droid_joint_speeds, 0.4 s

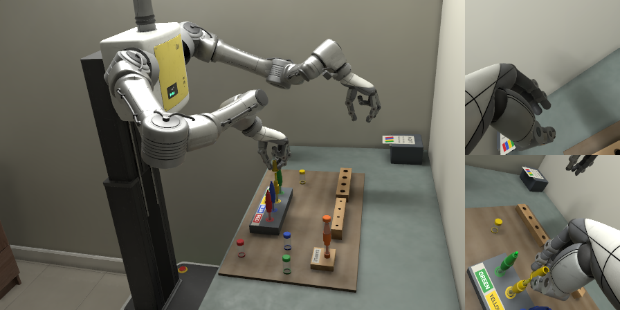R joints 54 63 -62 128 -133 62 -129, 487 -136 171, 1 1 -100, 86 51 2, 8, tips 16 36 134, 26 59 136, 6 61 135, -11 47 61. L joints 58 26 -46 94 30 -91 59, 740 61 258, 0 0 -100, -100 0 0, 28, tips 15 -29 134, 26 -72 136, 7 -73 135, -11 -44 71. Torso joints 852. Camera 770 -1354 793, -30 86 -42, 95 28 -10

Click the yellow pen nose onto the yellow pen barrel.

[-0.03, -0.02, -0.02, -0.01, -0.05, -0.01, 0.01, 1.00, -0.003, 0.000, 0.000, 0.001, -0.002, -0.002, 0.000, 0.000, 0.000, 0.000, 0.000, 0.000, 0.00, 0.00, 0.00, 0.00, 0.00, 0.00, 0.00, 0.73, 0.000, 0.000, 0.000, 0.000, 0.000, 0.000, 0.000, 0.000, 0.000, 0.000, 0.000, 0.000, 0.000]
